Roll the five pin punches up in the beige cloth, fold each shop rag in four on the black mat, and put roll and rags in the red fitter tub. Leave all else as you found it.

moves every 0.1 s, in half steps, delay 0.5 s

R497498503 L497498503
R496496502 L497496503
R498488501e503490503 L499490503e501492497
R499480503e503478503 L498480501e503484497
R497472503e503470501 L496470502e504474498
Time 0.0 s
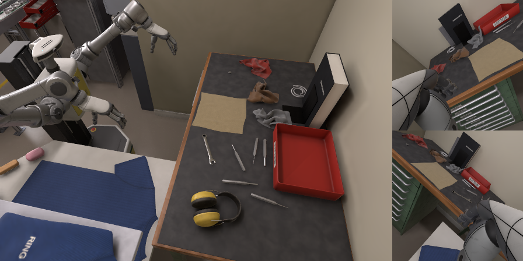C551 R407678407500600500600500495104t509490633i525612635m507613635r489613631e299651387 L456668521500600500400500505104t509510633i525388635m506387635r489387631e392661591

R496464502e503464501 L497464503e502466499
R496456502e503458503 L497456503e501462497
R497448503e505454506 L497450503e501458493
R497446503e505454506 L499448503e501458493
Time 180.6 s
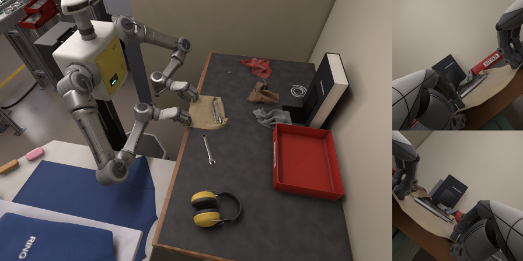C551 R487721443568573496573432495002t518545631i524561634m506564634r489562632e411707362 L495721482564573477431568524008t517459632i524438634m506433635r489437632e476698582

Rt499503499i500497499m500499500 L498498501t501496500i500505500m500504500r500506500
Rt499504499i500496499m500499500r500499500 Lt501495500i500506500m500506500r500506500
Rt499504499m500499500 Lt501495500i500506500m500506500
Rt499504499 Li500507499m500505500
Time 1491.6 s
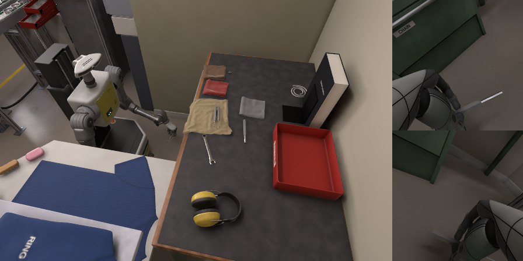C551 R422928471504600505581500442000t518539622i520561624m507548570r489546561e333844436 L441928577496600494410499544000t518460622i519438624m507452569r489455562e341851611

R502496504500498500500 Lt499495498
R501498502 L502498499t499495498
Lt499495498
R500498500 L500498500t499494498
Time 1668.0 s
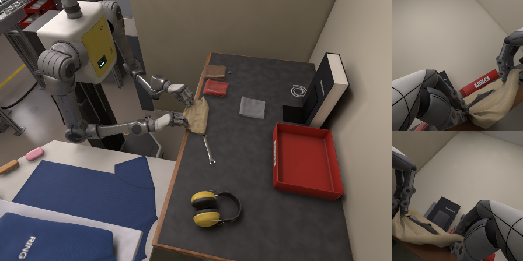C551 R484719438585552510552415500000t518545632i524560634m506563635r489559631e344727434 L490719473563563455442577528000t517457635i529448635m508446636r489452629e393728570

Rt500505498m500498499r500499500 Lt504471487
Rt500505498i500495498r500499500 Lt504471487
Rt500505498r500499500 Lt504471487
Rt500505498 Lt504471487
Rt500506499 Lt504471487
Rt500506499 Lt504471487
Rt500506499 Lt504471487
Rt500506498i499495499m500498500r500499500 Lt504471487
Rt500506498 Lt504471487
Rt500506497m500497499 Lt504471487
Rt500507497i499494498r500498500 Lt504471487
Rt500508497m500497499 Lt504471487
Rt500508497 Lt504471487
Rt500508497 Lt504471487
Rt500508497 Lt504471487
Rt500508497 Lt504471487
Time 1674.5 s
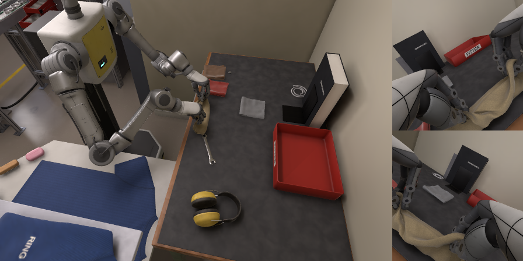C551 R501705434522596514597478497000t518546633i525559636m506558634r489554632e399700383 L508705470515596478410522537000t517457635i529447635m508446636r489452629e444710557

R513498500502498519500t501510497i498491497 L513496500506500517500t503471487e530472489
R512498497502500519500t501512495i498490496r500499500 L513498500506500517500t503471487
R513498499502498519500t501515494i498488495m500496498 L513498500506500517500t503471487
R513500499502498519500t502517493i497486495m500495498 L513500500506500517500t503471487
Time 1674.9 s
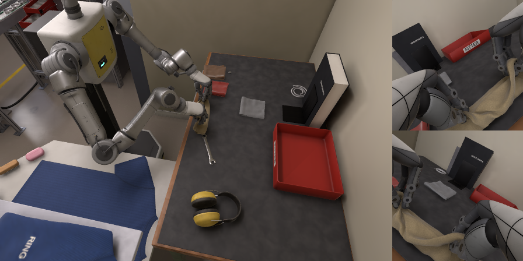C551 R503706433512598515599489497000t518546633i525559636m506558634r489554632e405696382 L510706470505598481408511537000t517456635i529447635m508446636r489452629e451705556

R514500498501500517500t502520491i497485494m500494497 L513500500506500517500t503471487
R514500498501500517500t502520491 L513500499506500517500t503471487e525470488
R513500499502498519500t502520491 L512500501506500517500t503471487e533462500
R510502498504498518500t502522490i496485493 L513502500504500518500t503471487e530464499
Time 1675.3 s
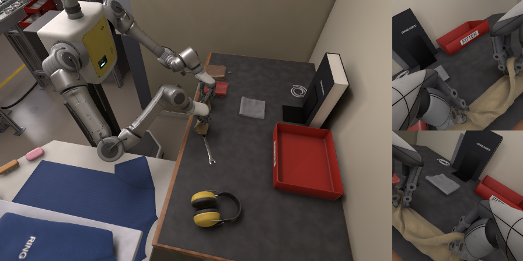C551 R506706433497599517600503499000t518547633i526559636m506558635r489553632e412691383 L513706469491599486407497537000t517456635i529447635m508446636r489452629e456700553

R512502497504500518500t502521490 L513502500504500518500t503471487e524470489
R512502497501500517500t502521490 L512502501503500516500t503471487
R513504499501500517500t502521490 L512504501503500516500t503471487
R511504499502500519500t502521490 L512506501504502518500t503471487
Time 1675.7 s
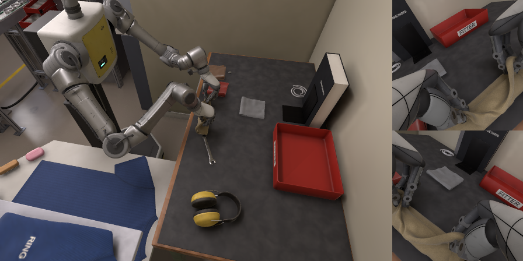C551 R509707432483597518598517500000t518547633i526558636m507558635r489553632e419686384 L516707469478597490408483537000t517456635i529447635m508446636r489452629e462693551

R511504499502498519500t502521490 L512504501504502518500t503471487e521468484
R510506498501498517500t502521490 L512506501504500518500t503471487e526460495
R508506498502500514500t502521490 L510506502504500514500t503471487e522464494
R504504500502500510500t502521490 L506502504502500510500t503471487e513476490
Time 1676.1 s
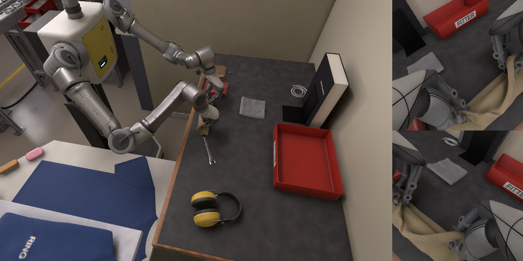C551 R511708431470593520595531501000t518548633i526559636m507558635r489553632e425683387 L518708469465593493412470536000t517456635i529447635m508446636r489452629e466688548

R502500499501500506500t502521491 L502500504501500506500t503471487
Rt502521491 Lt503471487
Rt502521491 L499498503t503471487
R498498501t502520490 Lt503471487
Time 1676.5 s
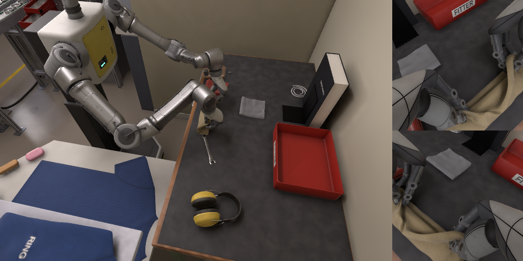C551 R513710431457588522590543502000t518548633i526559636m507558635r489553632e431679390 L520710468453588496417457536000t517456635i529447635m508446636r489452629e470681546

Rt502520490 Lt503471487
Rt502520490m499493497 Lt503471487
Rt502520491 Lt503471487
Rt502520491 Lt503471487
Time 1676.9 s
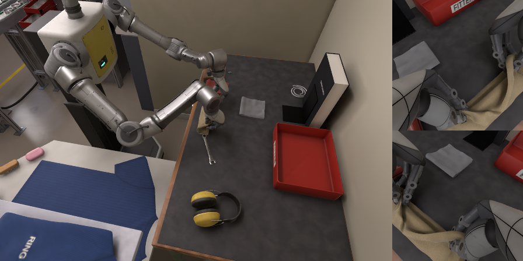C551 R514710431455586523589546503000t518548633i527559636m507559635r489553632e432678391 L521710468450587496418455535000t517456635i529447635m508446636r489452629e470680545

R503500501499500498500t502520491 L503500501t503471487
R507502501t502520491 L506502499499500498500t503471487
R508504503498500496500t502520491 L508504498498500496500t503471487
R508504503t502518492i496486494m500494497 L505506498500500496500t503471487
R506504504500502496500t501511496i497490496m501496498 L505504498500500496500t503471487
R506504504499502494500t500507497i497492497m501498499 L505504498498498495500t503471487
R505504502499502494500t500507497 L504506498498498495500t503471487
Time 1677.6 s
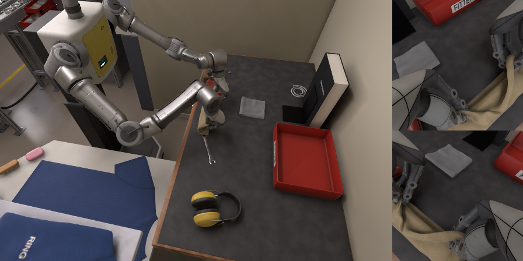C551 R515710431455587522589545502000t518548633i526559636m506558635r489553632e433678391 L522710468451587496418455535000t517456635i529447635m508446636r489452629e471680545

R505504502499502494500t500507497 L504506500497498493500t503471487
R505506502500502491500t500508497 L504506500497498493500t503471487
R504508505500500491500t500508497 L504506498498498492500t503471487
R502504504499500494500t500508497 Lt503471487
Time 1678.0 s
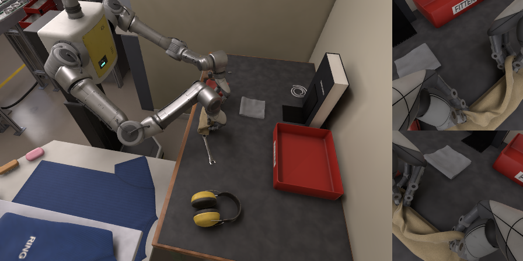C551 R517712431458588522591542501000t518547633i526559636m507558635r489553632e433678392 L524712467454588495416458535000t517456635i529447635m508446636r489452629e470680545

Rt500508497 L498500501498500496500t503471487
R498498501t500508497 Lt503471487
Rt500508497 Lt503471487
Rt500508497 Lt503471487
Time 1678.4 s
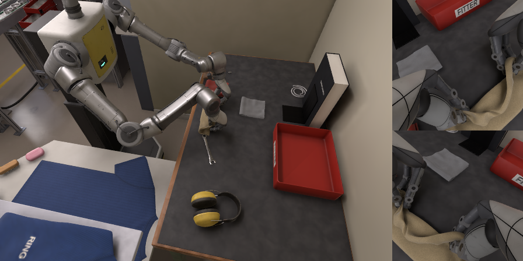C551 R518714431463590523593538501000t518547633i525559636m507558635r489553632e431680392 L525714466458591493414463535000t517456635i529447635m508446636r489452629e469682545

Rt500508497 Lt503471487
Rt500508497 Lt503471487
R496496502t500508497 L496498502t503471487
Rt500508497 Lt503471487
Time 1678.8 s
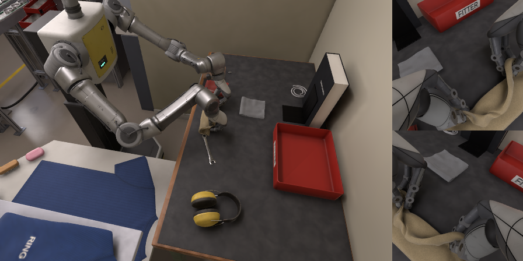C551 R519714431465591523593536500000t518547633i525559636m507558635r489553632e431681391 L526714466460591493413464535000t517456635i529447635m508446636r489452629e469682546

Rt500508497 Lt503471487
Rt500508497 Lt503471487
Rt500508497 Lt503471487
R499498503499500498500t500507498i498493497r500501500 Lt503474489i492513494m498508496r500498501
R502496504499502494500t499500500i499498499m500501500r500505500 L500498500498498495500t501486494i494506497m498501497r500493501
R504496505499502489500t498493501i499504499m500505500r500508500 L502496499496498491500t499501498i497493500m499492499r500486502
R503498503499502489500t498489501i500506499m500507500r500508500 L503496501498498490500t499508500i497493500m500489500
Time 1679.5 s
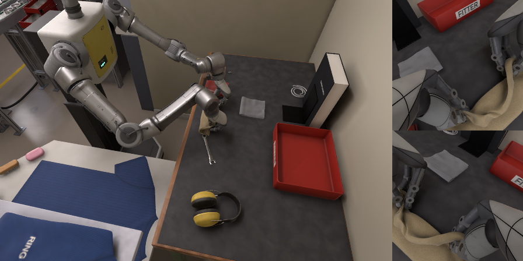C551 R519714431465591523593536500000t518547633i525559636m507558635r489553632e431681391 L525714466460591493413464535000t517456635i529447635m508446636r489452629e469683546

R503498501499502489500t499493501i500502500m500502500 L504498500497498488500t500502500i498499499m500498500r500496501
R503498501499504489500t499494501i500504501m500503501r500506500 L504498500495498489500t499503501i499497500m500499501r500498500
R503498503499504489500m500502500r500505500 L503498501496498491500t500503500i500497500m500499500r500497500
R503498501498502490500t499495500i500506500m500506500r500507500 L503498501498498490500t499507500i500492500m500493500r500492500
R503498501499502489500t500499500i500502500m500502500r500502500 L503498503497498488500t500502500i500498500m500498500r500498500
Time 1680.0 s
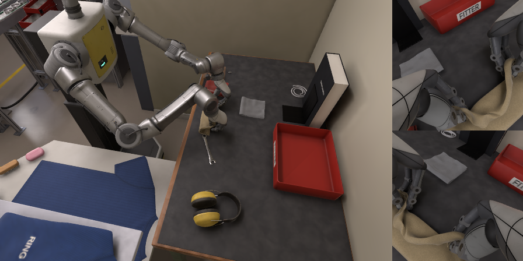C551 R520714431470593523595531499001t517543634i524560635m507561635r489559631e429682391 L526714466464593491412469534000t518456634i526442636m506442635r489442631e468684547

R503498501499502487500t499496500i500504500m500504501r500504500 L503498501497498488500t499503500i500496500m500496500r500497500
R505498502499502487500t500499500i500501500m500501500r500501500 L504498500497498488500
R509498500499502489500t499495500i500504500m500504500r500505500 L507498497495498489500t499506500i500494500m500494500r500494500
R512500501499502489500t500499500i500501500m500501500r500501500 L510500498495496489500t500502500i500499500m500499500r500498500
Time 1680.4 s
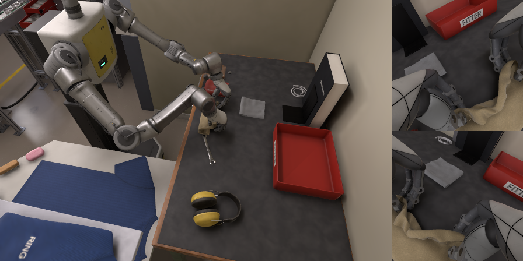C551 R521714431478595522597523497015t516535635i525566636m507566635r489566631e427684390 L528714465472595488409477534009t516462634i525437636m506437635r489436631e467686549

R512500501499504487500t499496500i500504500m500504500r500504500 L511500495497496488500t499504500i500496500m500497500r500496500
R512500501499504487500t500499500i500501500m500501500r500501500 L511500495497498488500t500501500i500499500
R512500501499502487500t499496500i500504500m500504500r500504500 L511500495495498489500t499505500i500495500m500495500r500495500
R512500501499502487500t500499500i500501500m500501500r500501500 L512500497495498489500t500502500i500499500m500498500r500498500
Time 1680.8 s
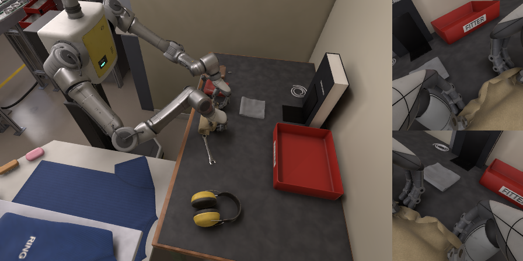C551 R523714431486597522599515495020t516533635i525569636m507569635r489569631e425686390 L529714465480597486407485533015t516465634i525433635m506433635r489433631e466688550

R513500500499502489500t499496500i500504500m500504500r500504500 L513500499498498490500t499505500i500496500m500496500r500496500
R513500500498502492500t500499500i500501500m500501500r500501500 L513500499498498492500t500501500i500499500m500499500r500499500
R513500499498502492500t499496500i500504500m500504500r500504500 L513500499497498493500t499504500i500495500m500495500r500496500
R513500499498502492500t500499500i500501500m500501500r500501500 L514500498497498493500t500501500i500498500m500499500r500499500
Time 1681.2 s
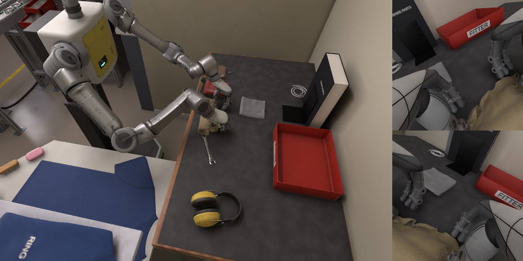C551 R527714431496598522600506493027t515529635i525572636m507572635r489573631e424688391 L533714463489598482405495531023t515469634i525429636m506429635r489428631e465690550

R513500499498502492500t499496500i500504500m500504500r500504500 L513500500497498493500t499505500i500495500m500496500r500496500
R513498499t499495500i500505500m500505500r500504500 L513498499497498493500t499506500i500495500m500495500r500494500
R513492499501500497500r500504500 L512494501i500495500
R513488499 L509488500
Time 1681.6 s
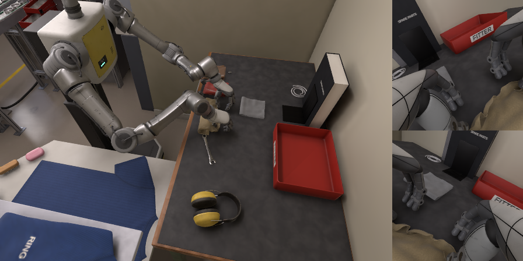C551 R530715431502598521600500492032t515527635i525575636m507575635r489576631e423690392 L536715462495598480405501530030t515473634i525427636m506426635r489425631e464690550

R511488499 L510486502
R509484500 L506484504
R503476503 L503476507
R500470504 L501470511
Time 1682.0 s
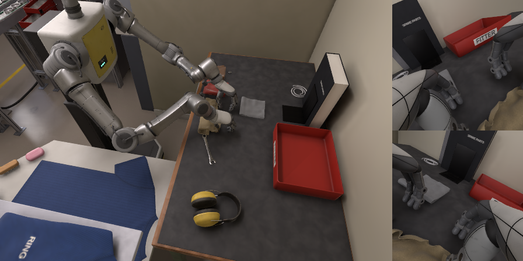C551 R533715430506598520599495491042t514522635i525580636m507580636r489580632e424690393 L540715462500598478404506528040t514478634i525421636m506421635r489420631e464690549

R497468503 L500468513e515482509
R497468503 L500468513
R499468503 L499468512
R499474503 L500474509
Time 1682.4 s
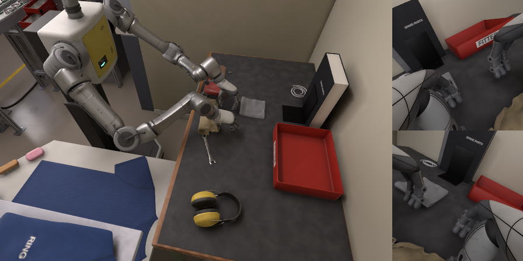C551 R536712429507598521599495491045t514520635i525581636m507582636r489582632e426688393 L542712462500598478404506528044t514480634i525419636m506419635r489418631e466688549

hold
R496496502
hold
R498498501
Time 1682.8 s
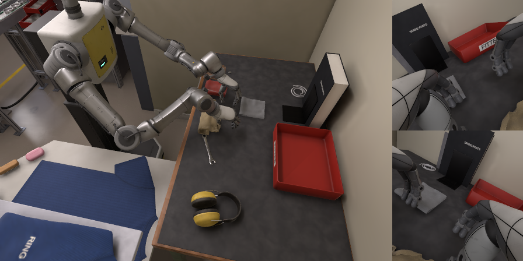C551 R536706430507598521599495491045t514520635i525581636m507582636r489582632e428685392 L542705464500598478404506528044t514480634i525419636m506419635r489418631e468686551

R496498502t500499500i500501500m500501500r500502500 L495496502t500502500i500498500m500498500r500499500
R492496502497500499500t499495500i500505500m500505500r500505500 L491498504502500499500t499505500i500495500m500494500r500495500
R485498500t499492499i500508500m500508500r500508500 L488498508t499508500i500492500m500491500r500492500
R479498498498502501500t498489499i500510500m500510500r500510500 L484498507503500501500t498510500i500490500m500490500r500489500
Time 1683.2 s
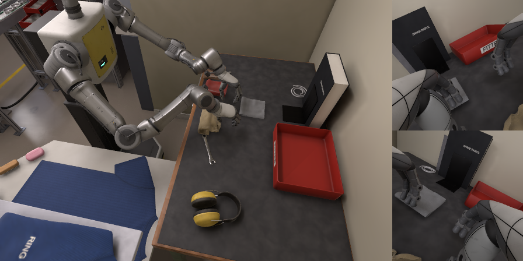C551 R536703430507598521599495491045t514520635i525581636m507582636r489582632e428685392 L542703465500598478404506528044t514480634i525419636m506419635r489418631e468685551

R475496498498502501500t498489500i500511500m500511500r500511500 L479498507503500501500t498511500i500489500m500489500r500489500
R471496500496500502500t498489500i500511500m499511500r500511500e489500485 L474500510504500498500t498512500i500489500m500489500r500489500
R468500497496500502500t498489500i500511500m499511500r500511500 L470500511504498498500t498511500i500489500m500489500r500489500
R466498498496500502500 L470500511504498500500
R466496498496500502500 L469500510
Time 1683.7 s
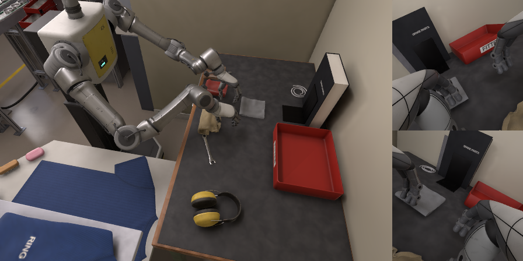C551 R534703429507598520599495491056t513515634i525587636m507588636r489588632e427686391 L541703466500598479404506528056t513485634i525413636m507412635r489412632e468686552

R466498498496502502500 L469500510504500500500
R466498498496502502500 L470500511504500500500
R468498497495500502500 L472500511504500500500
R466498498495500502500 L473500512504498500500
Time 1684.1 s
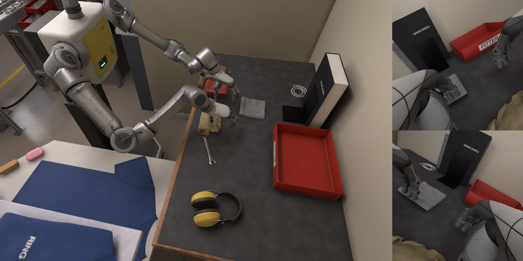C551 R528703428507598517599495490084t510501634i525601636m506601636r489602632e423687388 L535703468501598482404506528084t510499634i525399636m507399636r488398632e466689554

R466498498 L471500513504498500500
R466498498496500502500 L470500511504500500500
R466498498496502502500 L469500510504500500500
R468498497496502502500 L472498511504498500500
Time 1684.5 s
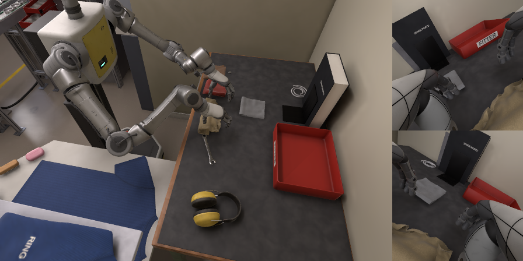C551 R521703427506599514599495489089t510498634i525603636m506603636r489604632e419688385 L529704470501599485404505527088t510501634i525397636m507397636r488396632e464691556

R473498499496500502500 L476500511
R479498498496500502500 L482500508503500501500
R485498500 L487500506503500501500
R489498501 L491498504e503494503
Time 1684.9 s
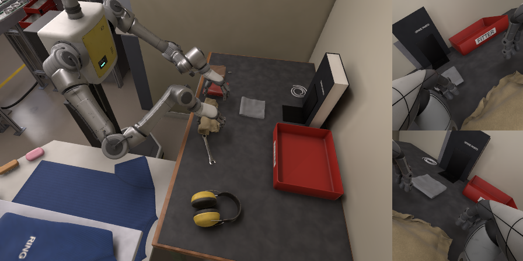C551 R513703426505599511599496488089t510498634i525603636m506603636r489604632e414690383 L522704472502599488404505527088t510501634i525397636m507397636r488396632e462693558

R494498501
hold
hold
hold
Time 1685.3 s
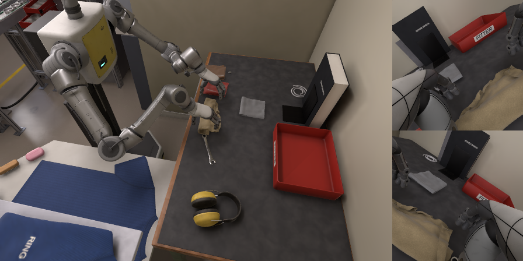C551 R509703425505599509599496488089t510498634i525603636m506603636r489604632e412690381 L519704474502599490404504526088t510501634i525397636m507397636r488396632e461695559

L496500502
L496502502
L498506501
L499508503
L499510503
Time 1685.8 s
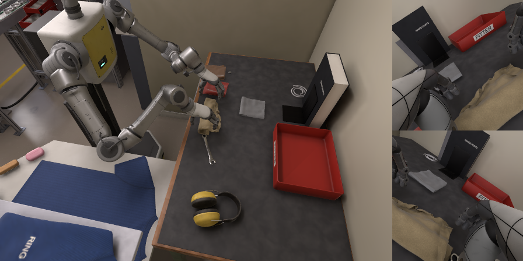C551 R508703425505599509599497488089t510498634i525603636m506603636r489604632e411690381 L518704474501600491403504526088t510501634i525397636m507397636r488396632e461694559

L499510503
L499510503
L499508503
L499508503
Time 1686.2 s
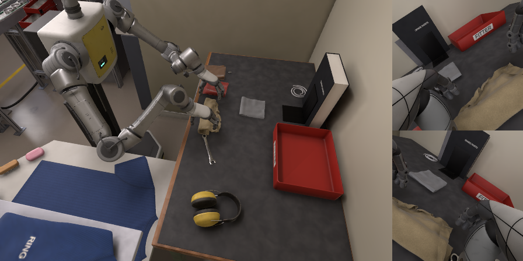C551 R508703425505599509599497488089t510498634i525603636m506603636r489604632e411690381 L518706474501600491403504526088t510501634i525397636m507397636r488396632e461695559

L499510503
L499510503
L499510503
L499510503
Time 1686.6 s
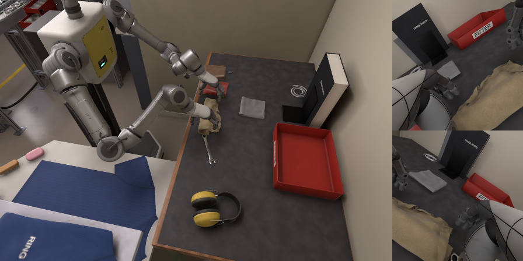C551 R508703425505599509599497488089t510498634i525603636m506603636r489604632e411690381 L518708474501600491403504526088t510501634i525397636m507397636r488396632e460696560

L498508501
L498508501
L499510503
L497510503
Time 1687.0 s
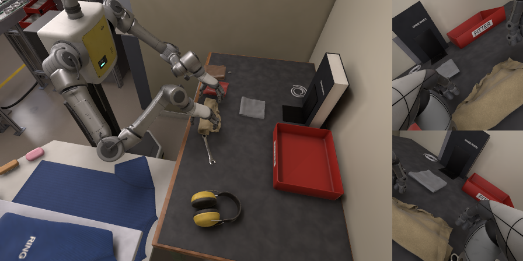C551 R508703425505599509599497488089t510498634i525603636m506603636r489604632e411690381 L518711474501600491403504526088t510501634i525397636m507397636r488396632e459697560

L497510503
L499510503
L499510503
L499508503
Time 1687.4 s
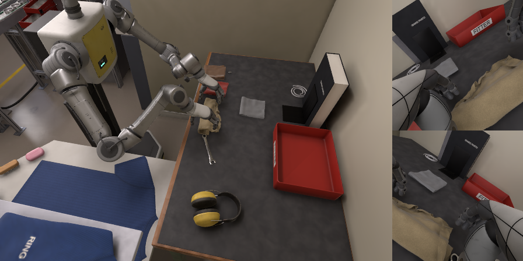C551 R508703425505599509599497488089t510498634i525603636m506603636r489604632e411690381 L519713474501600491403504526088t510501634i525397636m507397636r488396632e458698560

L499506503
L498504501
hold
hold
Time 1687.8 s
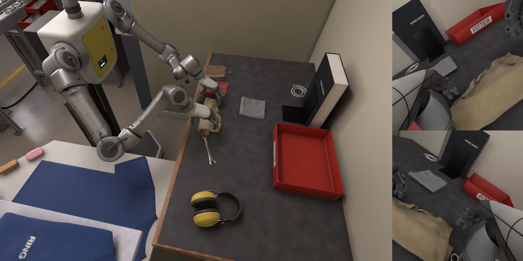C551 R508703425505599509599497488089t510498634i525603636m506603636r489604632e411690381 L519716474501600491403504526088t510501634i525397636m507397636r488396632e457699561

hold
hold
hold
L499500503
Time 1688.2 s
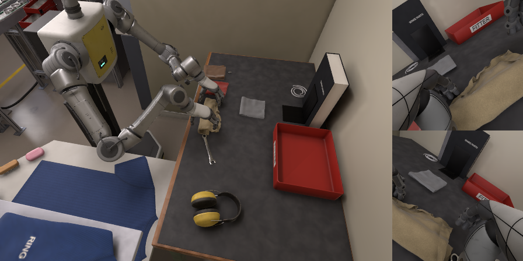C551 R508703425505599509599497488089t510498634i525603636m506603636r489604632e411690381 L519717474501600491403504526088t510501634i525397636m507397636r488396632e457699561

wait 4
L498500501
hold
hold
Lt500502500
Lt500499500i500502500m500502500r500502500
Li500501500m500501500r500505500
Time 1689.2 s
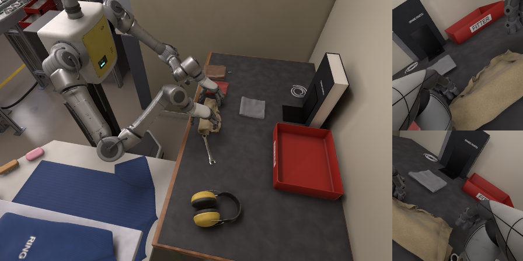C551 R508703425505599509599497488089t510498634i525603636m506603636r489604632e411690381 L519718474501600491403504526088t510501634i525397636m507397636r488396632e457699561

L497498503t500503500i500499500m500500499r500500499
Lt500500499i500501500m500501500r500501500
Lt499500500i500501500
L498498501t500488501i499507501m500504501r500505500
Lt500501500i500500499m500501500r501500500
Lt500499499i500499500m500499500r500499500
L499500503t499498500i500501500m500502500r500501500
